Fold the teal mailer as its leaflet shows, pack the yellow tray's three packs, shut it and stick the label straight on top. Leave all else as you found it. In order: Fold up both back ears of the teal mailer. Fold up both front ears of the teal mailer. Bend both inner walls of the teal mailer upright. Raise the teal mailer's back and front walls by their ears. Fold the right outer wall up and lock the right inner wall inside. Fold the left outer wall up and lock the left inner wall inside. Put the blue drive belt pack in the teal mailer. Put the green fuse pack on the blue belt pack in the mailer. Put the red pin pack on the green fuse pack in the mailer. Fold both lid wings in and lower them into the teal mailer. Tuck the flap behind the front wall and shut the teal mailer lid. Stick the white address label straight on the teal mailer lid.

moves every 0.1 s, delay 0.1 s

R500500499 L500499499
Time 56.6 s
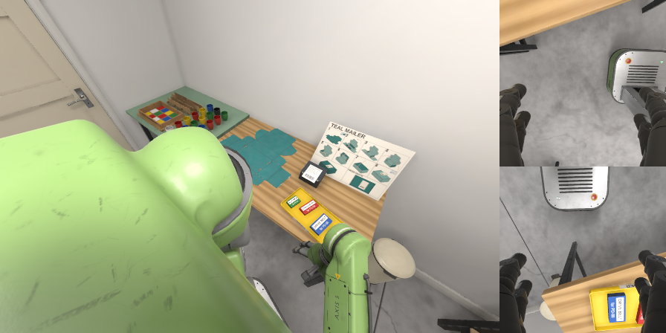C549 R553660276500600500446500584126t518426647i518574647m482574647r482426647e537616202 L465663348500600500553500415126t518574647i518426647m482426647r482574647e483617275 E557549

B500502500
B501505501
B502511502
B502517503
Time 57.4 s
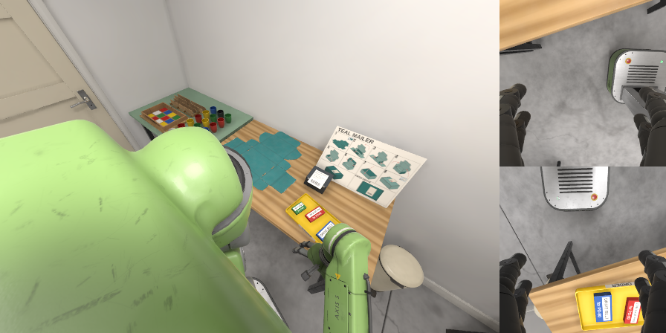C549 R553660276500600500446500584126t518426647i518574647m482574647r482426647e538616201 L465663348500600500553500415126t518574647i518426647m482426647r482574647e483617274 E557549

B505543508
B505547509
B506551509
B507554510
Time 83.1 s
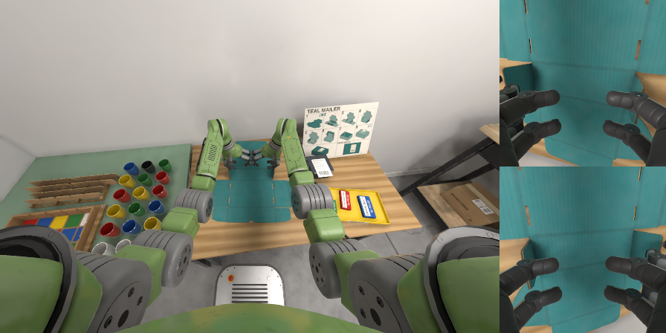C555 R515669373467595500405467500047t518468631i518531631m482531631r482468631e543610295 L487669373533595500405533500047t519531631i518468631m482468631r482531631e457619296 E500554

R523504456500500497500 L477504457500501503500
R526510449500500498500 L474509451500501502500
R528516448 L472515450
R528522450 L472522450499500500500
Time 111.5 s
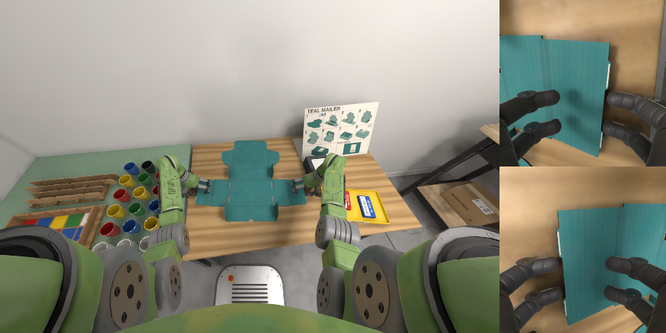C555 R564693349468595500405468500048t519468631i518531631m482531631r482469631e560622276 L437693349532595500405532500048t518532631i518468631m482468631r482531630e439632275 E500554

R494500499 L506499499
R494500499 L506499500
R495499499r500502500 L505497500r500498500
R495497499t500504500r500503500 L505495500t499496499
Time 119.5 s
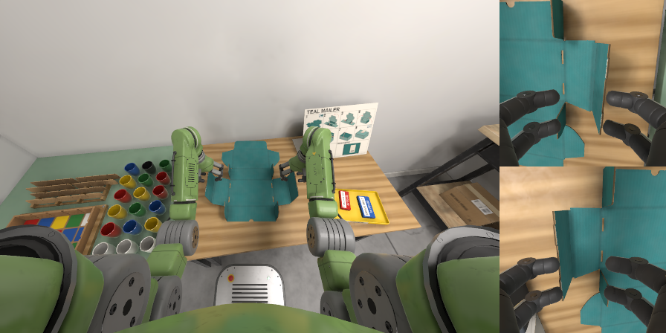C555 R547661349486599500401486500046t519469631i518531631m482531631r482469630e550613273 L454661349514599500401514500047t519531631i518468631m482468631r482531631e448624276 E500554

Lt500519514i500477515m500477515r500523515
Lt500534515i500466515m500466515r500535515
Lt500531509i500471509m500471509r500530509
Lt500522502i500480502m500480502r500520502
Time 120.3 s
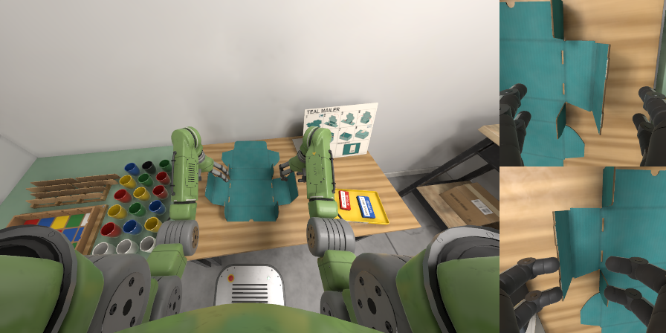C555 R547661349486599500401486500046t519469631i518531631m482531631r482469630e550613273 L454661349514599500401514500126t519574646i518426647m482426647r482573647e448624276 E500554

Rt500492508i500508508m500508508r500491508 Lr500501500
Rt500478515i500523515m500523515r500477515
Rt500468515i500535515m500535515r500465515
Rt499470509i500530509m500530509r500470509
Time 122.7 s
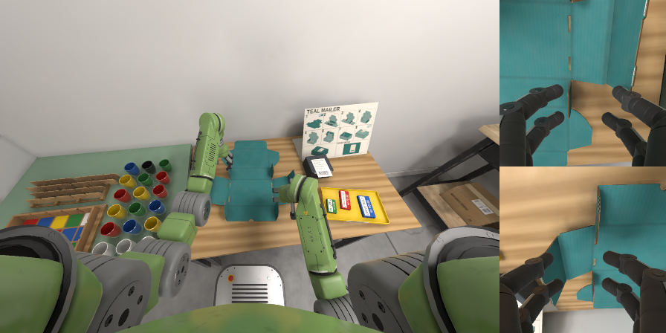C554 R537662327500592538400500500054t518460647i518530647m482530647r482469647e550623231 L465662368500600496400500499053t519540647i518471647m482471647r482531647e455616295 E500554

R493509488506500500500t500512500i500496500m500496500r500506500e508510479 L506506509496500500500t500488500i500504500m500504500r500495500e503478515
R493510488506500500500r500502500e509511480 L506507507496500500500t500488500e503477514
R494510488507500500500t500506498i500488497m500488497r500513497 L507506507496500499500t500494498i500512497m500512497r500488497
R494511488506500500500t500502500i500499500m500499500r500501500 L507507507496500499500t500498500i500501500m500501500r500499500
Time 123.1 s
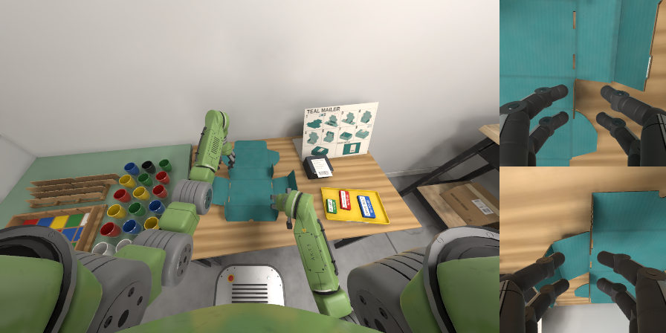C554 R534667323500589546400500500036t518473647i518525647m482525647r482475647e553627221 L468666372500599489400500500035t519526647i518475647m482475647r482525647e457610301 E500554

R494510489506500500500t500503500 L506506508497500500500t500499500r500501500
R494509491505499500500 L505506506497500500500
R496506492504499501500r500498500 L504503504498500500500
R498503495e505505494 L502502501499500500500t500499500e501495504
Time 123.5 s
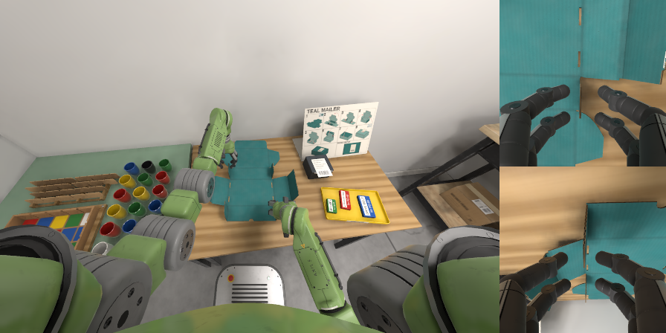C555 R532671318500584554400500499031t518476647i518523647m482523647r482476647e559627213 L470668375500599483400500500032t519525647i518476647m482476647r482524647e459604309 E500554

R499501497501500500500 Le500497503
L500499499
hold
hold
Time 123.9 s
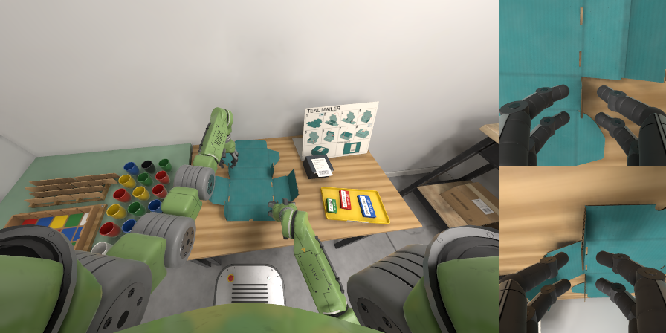C554 R531671318500584554400500499031t518476647i518524647m482524647r482476647e559627212 L471668375500599483400500500032t519524647i518476647m482476647r482524647e459603310 E500554

hold
R499501499 L500502499
R499504499 L499504499
R499507499 L499507499499500500500
R500509499 L499509498
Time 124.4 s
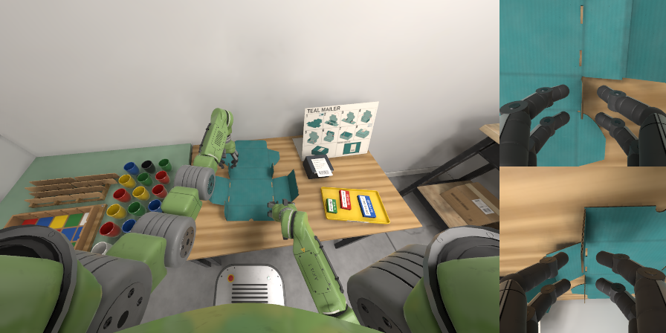C554 R531672318500584554400500499031t518476647i518524647m482524647r482476647e559628212 L470669376500599483400500500032t519524647i518476647m482476647r482524647e459603310 E500554

R500511499 L500511498
R500512499 L500512499
R499512499 L500511499
R499511499 L500511498
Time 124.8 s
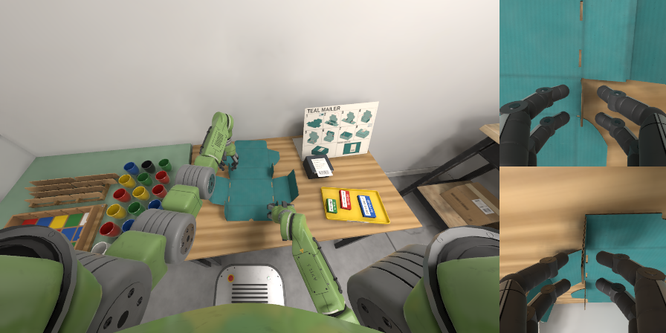C554 R531677318500584554400500499031t518476647i518524647m482524647r482476647e559628212 L470675375500598482400500500032t519524647i518476647m482476647r482524647e459604311 E500554

R500509499 L499509499
R500506499 L499506499
R500503499
hold
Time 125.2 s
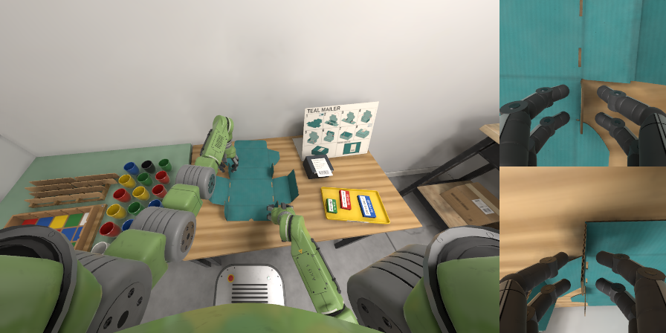C554 R531681318500584554400500499031t518476647i518524647m482524647r482476647e560629212 L470678375500598482400500500032t519524647i518476647m482476647r482524647e459605311 E500554

L500500499
hold
hold
Rt500503500i500497500m500497500r500503500 Lt500497500i500503500m500503500r500497500
Rt500505500i500495500m500495500r500505500 Lt500495500i500505500m500505500r500495500
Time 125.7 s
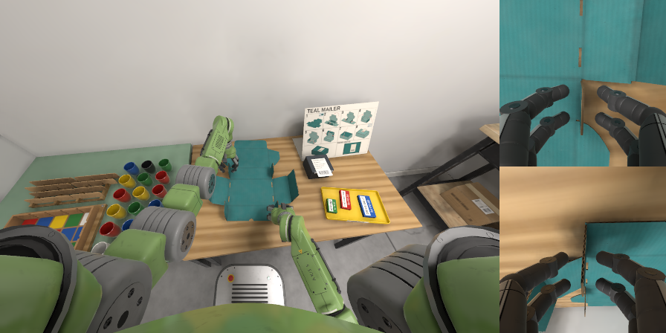C554 R531681318500584554400500499031t518476647i518524647m482524647r482476647e560629212 L471678375500598482400500500031t519524647i518476647m482476647r482524647e459605311 E500554

Rt500505500i500494500m500494500 Lt500495500i500505500m500505500
Rt500505500i500494500m500494500r500505500 Lt500495500i500505500m500505500r500495500
Rt500505500i500494500m500494500r500505500 Lt500495500i500505500m500505500r500495500
Rt500505500i500494500m500494500r500505500 Lt500495500i500505500m500505500r500495500
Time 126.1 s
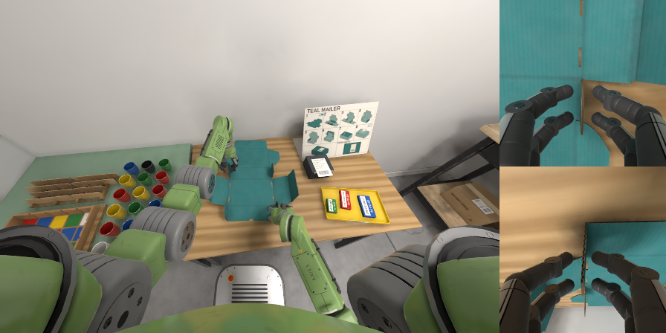C554 R531681318500584554400500499019t518482647i518517647m482517647r482482647e560629212 L470678375500598482400500500020t519518647i518482647m482482647r482519647e459605311 E500554

Rt500505500i500494500m500494500r500505500 Lt500495500i500505500m500505500r500495500
Rt500505500i500494500m500494500r500505500 Lt500495500i500505500m500505500r500495500
Rt500505500i500494500m500494500r500505500 Lt500495500i500505500m500505500r500495500
Rt500505500i500494500m500494500r500505500 Lt500495500i500505500m500505500r500495500
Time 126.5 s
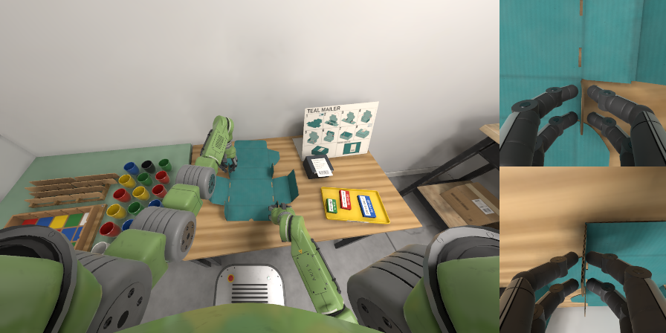C554 R531681318500584554400500499005t518489647i518510647m482510647r482488647e560629212 L470678375500598482400500500007t519511647i518488647m482488647r482512647e459605311 E500554

Rt500505500i500494500m500494500r500505500 Lt500495500i500505500m500505500r500495500
Rt500505500i500499500r500501500 Lt500495500i500506500m500506500r500495500
Rt500511494i500481490m500483491r500517491 Lt499500500m500501500r500495500
Rt500522486i500466477m500468478r500533479 Lt500488494i500517491m500517491r500484492
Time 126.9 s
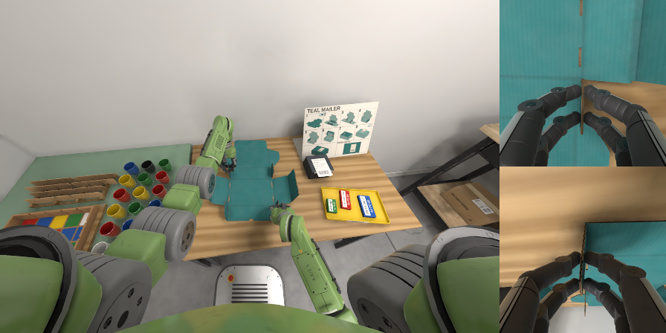C554 R531681318500584554400500499000t518493647i518509648m482506648r482490647e560629212 L471678376500598482400500500000t519508647i518491648m482491648r482508647e459605311 E500554

Rt500530478i500456464m500458465r500543467 Lt500477485i500532478m500533478r500469479
Ri500458466m500460467r500541468 Lt500468478i500542466m500543466r500459466
Rr500541469 Lm500541468r500460468
R500499499500501500500t500528480i500458467 Li500540468r500461469
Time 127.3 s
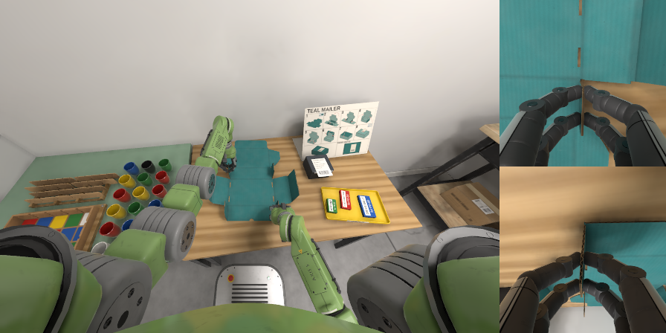C555 R531681318500584554400500499000t518494645i518506646m482504646r482492645e560629212 L471678375500598482400500500000t518506646i518494646m482493646r482505646e459605311 E500554

hold
hold
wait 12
L499498498
hold
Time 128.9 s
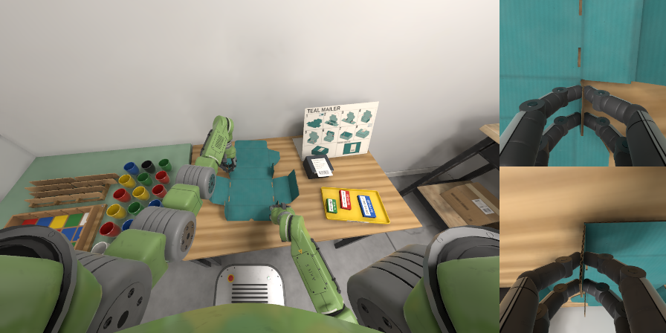C554 R531681318500584554400500500000t519494645i518506646m482504646r482492645e560629212 L471678375500598482400500500000t518506646i518494646m482493646r482505646e459605311 E500554

hold
hold
R499499501497500500500 L500499497504500500500
R499498503494500500500 L501499494508500501500
R499496505490500500500 L502499490512500503500
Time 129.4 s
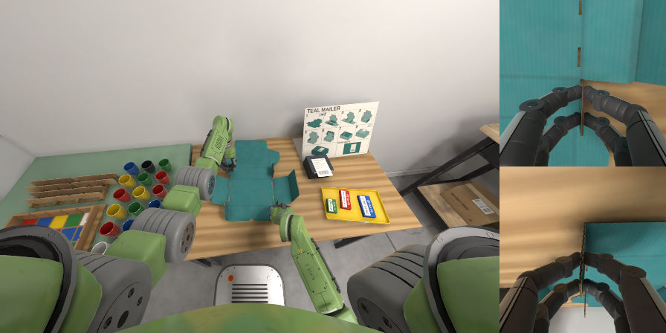C555 R531681318500585552400500500000t519494645i518506646m482504646r482492645e558630214 L470678375500599486400500500000t518506646i518494646m482493646r482505646e459610306 E500554

R499496507487500500500 L502498488514500504500
R499496509486500499500 L503499486516499503500
R499496510486501499500i500459468m500461468r500540470 L503499487517499503500
R499496510485501500500 L503500487516499504500
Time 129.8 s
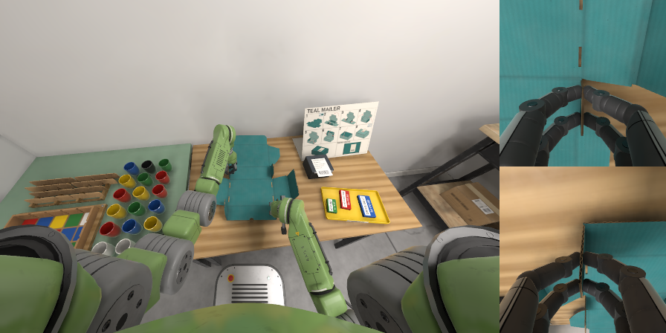C554 R531679322500593536400500499000t519494645i518506646m482504646r482492645e552631227 L471678371495600507400495498000t518505645i518494646m482494646r482506646e459623289 E500554

R499497510485500500500 L503501487516499504500
R499497511485500500500 L503501487516499503500
R499498511485501500500 L503502487517499503500
R499499511485501500500 L503503487517499503500
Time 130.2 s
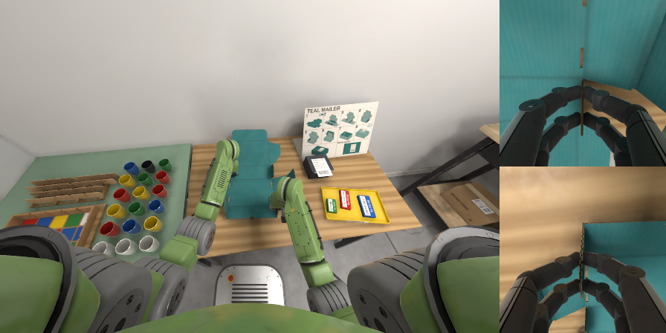C554 R531678325500598519400500499000t519493646i518505646m482504645r482492645e548630239 L472678367490596527401491495000t518505645i518493646m482494646r482506646e458630277 E500554

R499500511485500499500 L503504487517499503500
R499501511485500499500 L503505487517498503500
R498502511485501500500 L503507488517498503500
R499504511485501500500 L503508488517498503500
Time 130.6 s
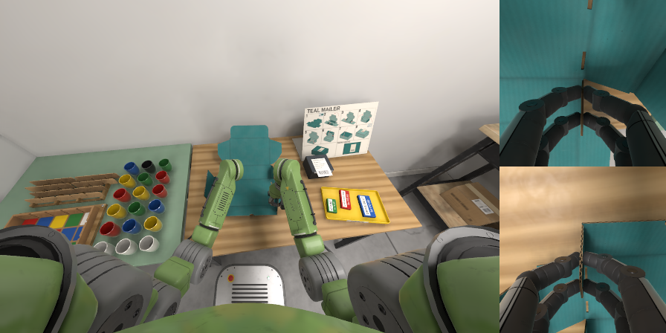C554 R530677329500600498400500499000t519493645i518505646m482504645r482492645e545626256 L473679363485586548401489490000t518505645i518493646m482494646r482506646e456637261 E500554

R499505510485501500500i500461469r500539471 L503509489516498502500
R499506508488500500500 L503509491513498502500
R499506505492500500500 L502508493509499502500t501471480
R500505502495501499500 L501506496505500501500
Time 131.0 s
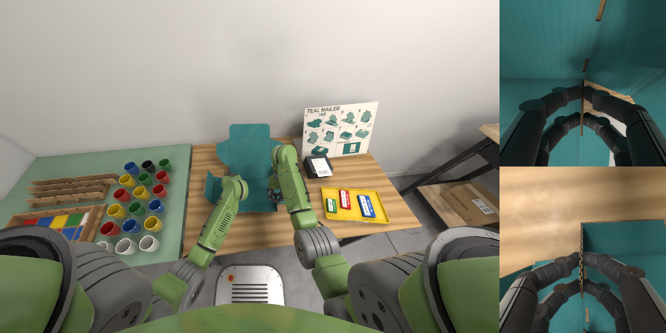C554 R530677333499598478400499499000t519493645i518505646m482505645r482493645e543620271 L474680360480573566402488484000t518505645i518493646m482494646r482506646e452640250 E500554

hold
hold
hold
Lt500505499i500505496m500511494r500490495
Lt500513498i500492499r500490494
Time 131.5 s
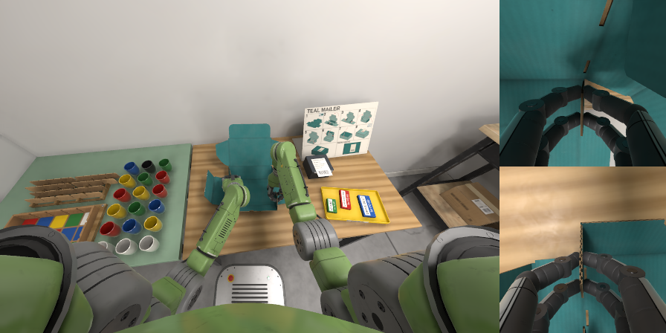C554 R530677334500597474400500500000t519493645i518505645m482505645r482493645e543619274 L474681359480569569402488483000t519505645i518493646m482494646r482506646e451640247 E500554

Lt500510496
Lt500511496i500492499m500510494
Lt500516501i500490500r500489494
Lt500513504i500487501
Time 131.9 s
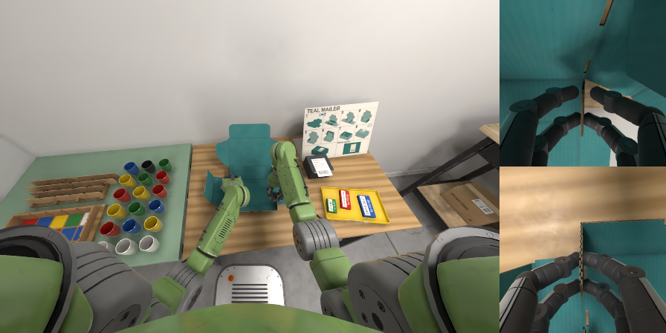C554 R530677334500597474400500500000t519493645i518505645m482505645r482493645e543619274 L474681359480569569402488483013t519516642i518487645m482493645r482507645e451640247 E500554

Lt500508504i500487502r500490495
hold
hold
Rt500514492i500479488m500477485r500521488
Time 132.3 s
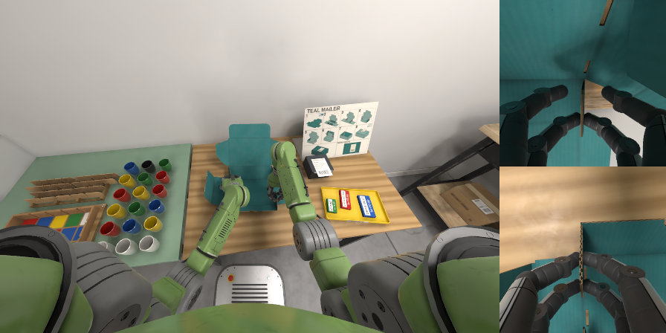C554 R530677334500597474400500500000t519493645i518505645m482505645r482493645e543619274 L474681359480569569402488483039t519529645i518474646m482493645r482507645e451640247 E500554

Rt500486499i500508500m500492495r500514493
Rt500489496i500508499
R500505498500500500500t500490496
Rt500491500i500510500m500490495r500513494
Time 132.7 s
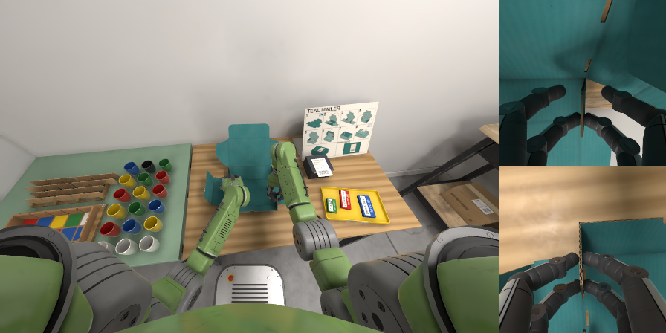C554 R530678334500597474400500500007t519485644i518508645m482507645r482493644e543619274 L475681359480569569402488483040t519529645i518472646m482493645r482507645e451640247 E500554

Rt500497503i500511502r500512494
Rt500500504i500507502m500490495
hold
hold
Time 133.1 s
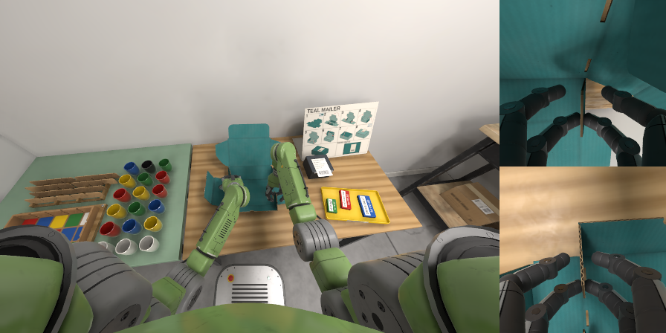C554 R530678334499597474400499500024t519479645i518519646m482507645r482494644e543619274 L474681359480569569402488483040t519529645i518472646m482493645r482507645e451640247 E500554

hold
hold
R500504499502499500500 L499503496495500498500
R500505501504499500500 L498503493491499497500
R501506503506498499500 L496503490485499495500
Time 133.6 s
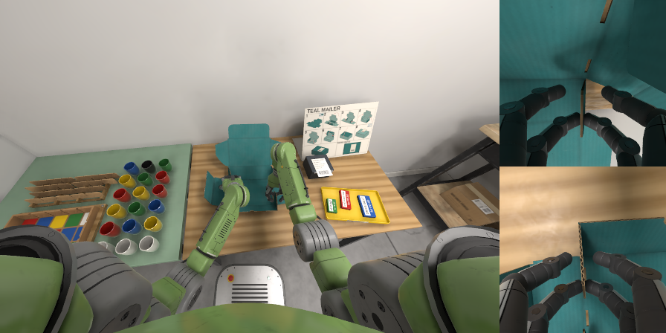C554 R530678334499597476400499500023t519481645i518520647m482508644r482494643e543620273 L474681358481571568402489483040t519529645i518472646m482493645r482507645e451640247 E500554

R501507505508498499500 L495503488481499493500
R501509506508498500500 L495503489479501493500
R500511507507499500500 L495504490479503493500
R500512508506499500500 L495504492480505493500
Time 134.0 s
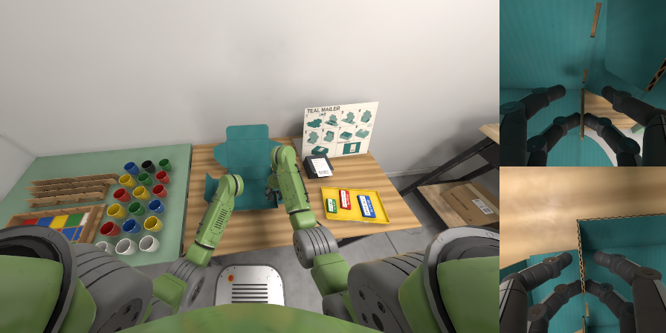C554 R530680337500599487400500497023t519481645i518520647m482508644r482494643e543624270 L473681354488588547401494486040t519529645i518472646m482493645r482507645e453638254 E500554

R500513507506499500500 L495504493480506494500
R500512506506500500500 L496505493481505496500
R499511505505500500500 L497505493482504497500
R499510504505500500500 L498505493484503498500
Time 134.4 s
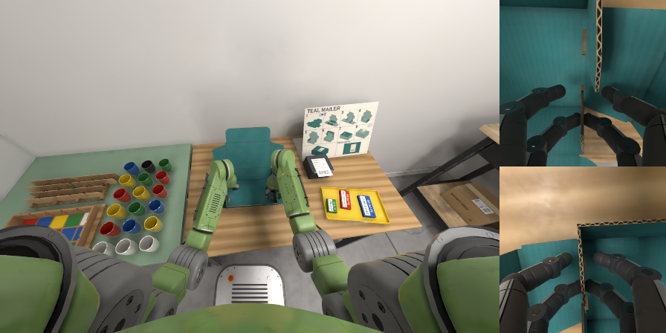C554 R530684340500600494400500496023t519481645i518520647m482508644r482494643e543626268 L471682350497596526400499493040t519529645i518472646m482493645r482507645e454635261 E500554

R500509503504500500500 L500505495485502498500
R500507501503500500500 L501506495488501499500
R500506501 L501506496490500500500
R500505500 L501505496493500500500
